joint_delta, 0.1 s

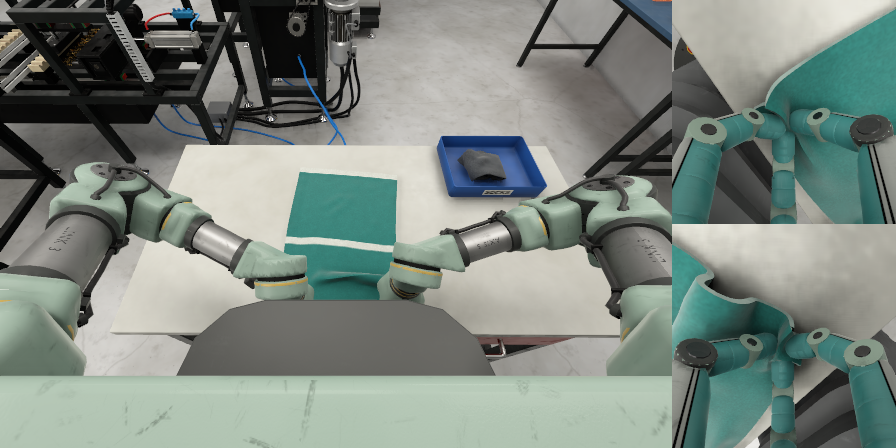R joints 66 33 -112 130 -158 93 72, 287 -127 853, 1 0 -100, -100 -9 -1, 6, tips 0 -14 143, 10 4 140, -8 3 140. L joints 67 24 -116 130 -158 95 92, 267 85 854, 1 1 -100, 100 9 1, 1, tips 0 13 142, 6 -4 139, -4 -3 138. Torso joints 484. Base. Head 0 57. Camera 95 0 1506, 54 0 -84, 0 -100 0

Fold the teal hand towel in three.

R495493501490499498500497t500518491i479489486m520490487 L497494502491503498498502t500483492i483510490m516510491 B500500500
